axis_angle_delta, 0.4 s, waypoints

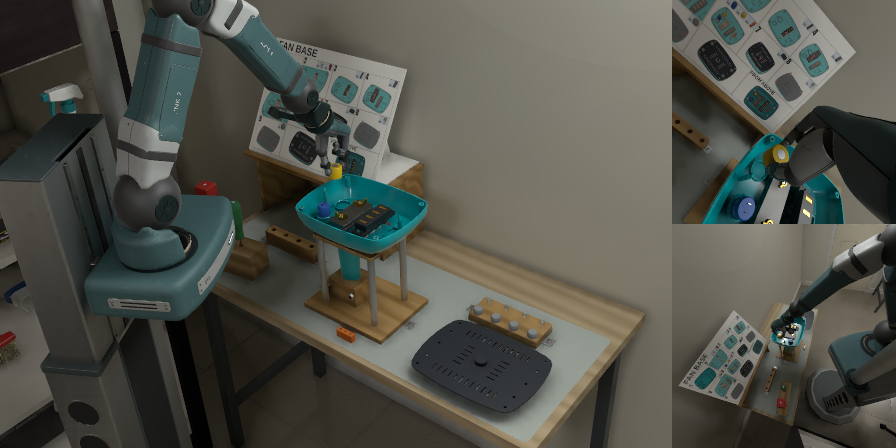R 290 433 329, -4 -6 -100, 50 86 -7, 14, tips 16 27 124, 15 68 125, 7 45 63. Base. Camera 659 -1098 1194, -20 82 -54, 98 19 -7

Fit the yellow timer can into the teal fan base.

position: 1.5 -0.6 -6.0; rotation: 0.03 -0.04 -1.00 1.6; gripper: 0.0; thumb: 0.1 2.5 -0.9; index: 0.4 -2.6 -0.9; middle: 0.0 0.0 0.0
base: 0.0 0.0 0.0
